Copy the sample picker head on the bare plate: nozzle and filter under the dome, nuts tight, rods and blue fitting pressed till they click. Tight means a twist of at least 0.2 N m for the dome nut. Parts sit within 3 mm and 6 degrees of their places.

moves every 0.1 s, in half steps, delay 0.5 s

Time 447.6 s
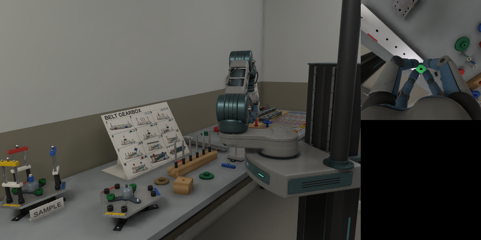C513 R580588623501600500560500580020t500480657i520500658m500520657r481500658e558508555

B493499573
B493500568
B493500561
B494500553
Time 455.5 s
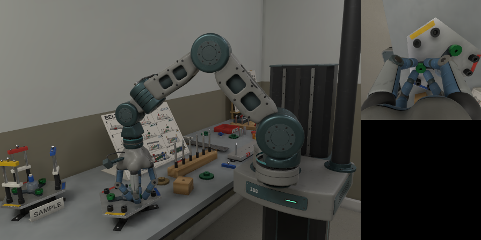C513 R460604450500600500492500600028t500476657i524500658m500523657r478500658e518499434

R500488500r501500499
R500484500
R500484500
R498486500
hold
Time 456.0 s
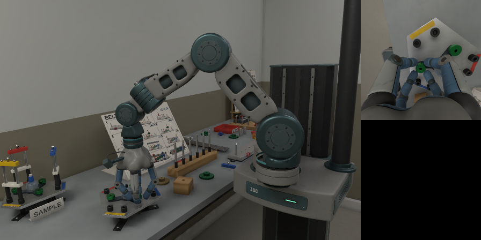C513 R460604450500600500492500600029t500476658i524500658m500524657r475500658e518499434

hold
hold
R500500500500458500500t500505500i494500499m500494500r504500500e504506497
R500500500500414500500
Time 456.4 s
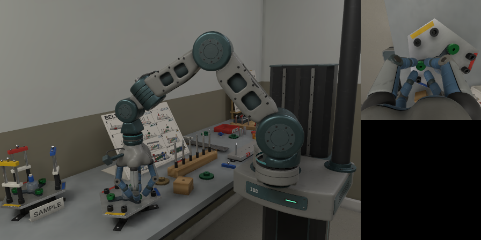C513 R460601450500600500492500600030t500476658i524500658m500524658r476500657e519498434

R502500500500396500500t500505500r504500501
R500500500500396500500t500503499i495500499m500495498r504500499
R500500500500396500500t500501500i501500500m500499499r501500500
R500500500500396500500i500500501r501500500
